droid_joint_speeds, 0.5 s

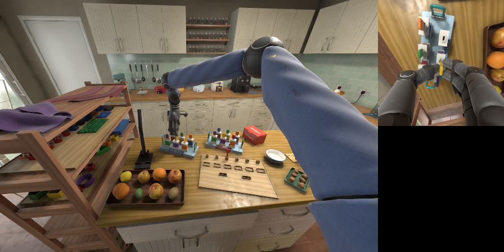R joints 116 9 -121 77 -69 32 -2, 884 15 170, -2 2 -100, -93 36 3, 3, tips 0 -13 176, 15 12 178, -15 12 178. Torso joints 699. Base. Head -5 30. Camera 148 -11 640, 86 -8 -50, -9 -100 0

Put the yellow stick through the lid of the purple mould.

[-0.08, 0.01, 0.00, 0.02, 0.04, -0.08, 0.03, 1.00, 0.000, 0.000, 0.000, 0.000, 0.000, 0.000, 0.000, 0.000, 0.000, 0.000, 0.000, 0.000, 0.000, 0.00, 0.00]
